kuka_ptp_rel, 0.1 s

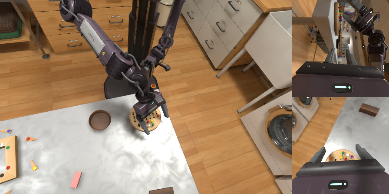R joints 45 -8 -65 60 -34 -36 -133, 517 260 915, 33 56 -76, 86 -50 0, 100. L joints -50 -10 0 101 -19 38 -112, 328 130 886, 99 -13 2, -3 -5 100, 36. Torso joints 825. Camera 751 205 1515, -48 -3 -88, -30 94 13

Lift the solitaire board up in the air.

R: PTP_REL {A1 0.10, A2 -1.10, A3 -0.56, A4 -2.59, A5 1.03, A6 1.21, A7 -0.89}
L: PTP_REL {A1 1.22, A2 0.42, A3 -0.62, A4 -0.99, A5 1.50, A6 -0.33, A7 1.53}
